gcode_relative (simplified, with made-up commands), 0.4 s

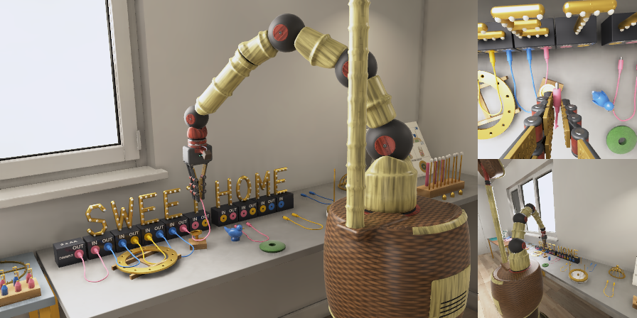R 588 321 186, 6 -1 -100, -3 -100 1, 10. Base. Camera -817 1037 671, 82 -52 -22, -54 -84 -3

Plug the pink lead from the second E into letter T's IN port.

G91 G1 X37.6 Y-29.8 Z-47.6 A0.3 B0.3 C1.3 S0.0
